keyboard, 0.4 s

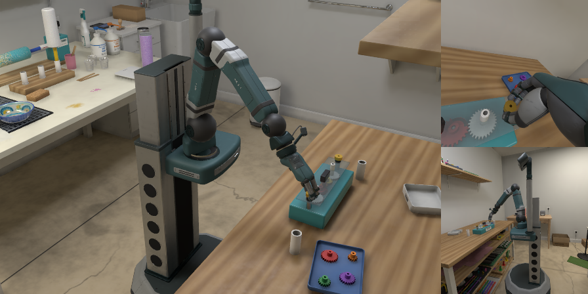R 279 808 1181, 33 94 9, 29 0 -96, 25, tips 15 25 124, 24 65 125, 6 64 125. Base. Camera 925, 0 48 88, 100 0 0

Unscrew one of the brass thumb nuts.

> d2 r2 k10 q24 j16 x18 thumb 0 9 -1 index -1 -5 -1 middle 0 -4 0
